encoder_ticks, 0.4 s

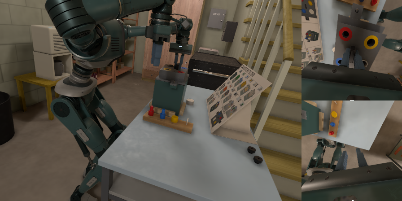R joints 132 72 -104 120 -66 107 34, 333 -315 316, 0 -1 -100, 26 -97 1, 28. L joints 100 14 -86 86 -81 96 -32, 456 4 246, 2 -1 -100, -97 26 -2, 14. Torso joints 341. Base. Camera 333 -948 433, 0 92 -39, 99 5 13
3555,2873,869,3411,1303,3266,2439,28,3191,2207,1068,3032,1126,3145,1689,14,341,0,0,2048

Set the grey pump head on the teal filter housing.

3556,2870,870,3408,1304,3268,2439,28,3187,2210,1064,3037,1124,3142,1694,0,340,0,0,2048
